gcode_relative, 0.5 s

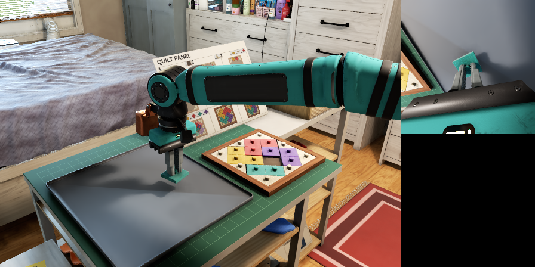R 738 293 926, 0 0 -100, -3 100 0, 13. Camera 92 699 1411, 71 -54 -45, -61 -79 -1

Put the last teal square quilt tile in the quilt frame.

G91 G1 X-33.0 Y-132.2 Z0.7 A0.0 B0.1 C14.7 S9.7
